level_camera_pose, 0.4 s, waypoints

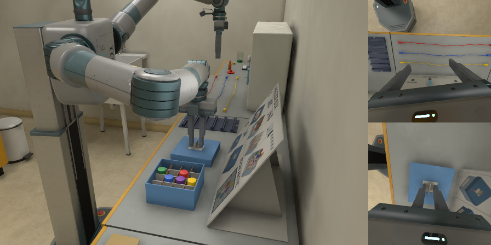R 41 493 939, 0 100 0, 95 0 -32, 24. L 172 297 1562, 0 100 0, 8 0 100, 128. Base. Camera 539, 0 40 92, 100 1 0
R510623485500600500595500468024 L543574640500600500508500600128 B500500500

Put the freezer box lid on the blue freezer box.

R510622485500600500595500468000
